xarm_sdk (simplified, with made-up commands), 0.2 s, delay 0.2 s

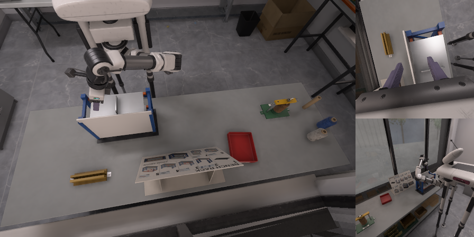R 609 -86 392, -2 -38 -93, -100 4 0, 60. Base. Camera 1021 140 981, -42 14 -90, 20 98 5
arm.set_servo_cartesian([608.7, -85.5, 391.8, 180.0, -22.2, -92.5])
arm.set_gripper_position(462)
base.move(0.0, 0.0, 0.0)

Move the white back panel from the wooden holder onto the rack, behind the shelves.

finish()
